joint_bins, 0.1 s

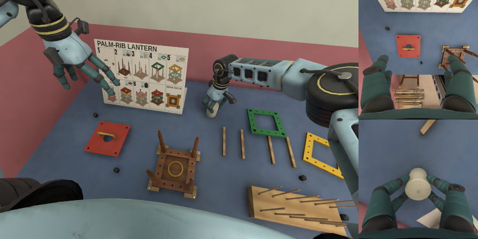R joints 94 7 -124 56 -66 65 88, 571 -72 62, 0 0 -100, -71 71 0, 30, tips 19 -23 130, 19 23 130, -19 24 131, -19 -24 131. L joints 103 76 -78 118 -75 110 -44, 382 311 315, 0 0 -100, 0 -100 0, 112, tips 19 66 131, 19 -66 131, -19 -66 131, -19 66 131. Torso joints 691. Base. Camera 124 14 598, 54 9 -84, 17 -98 0

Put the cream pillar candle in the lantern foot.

140 132 126 146 131 128 132 35 128 128 128 128 128 128 128 128 128 128 128 128 128 128 128 128 128 128 128 255 128 128 128 128 128 128 128 128 128 128 128 128 128 128 128 128
